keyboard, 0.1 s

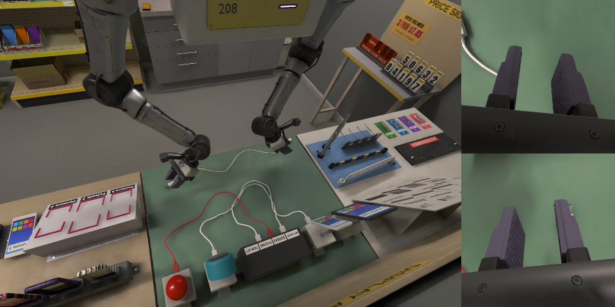R -157 709 375, -57 70 -43, -60 0 80, 32. L 296 691 548, 71 71 2, 4 0 -100, 32. Base. Camera 788, 7 81 59, 100 -8 0

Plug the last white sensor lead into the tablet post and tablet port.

R> a2 f4 w11 e3 L> d6 f6 w18 q4
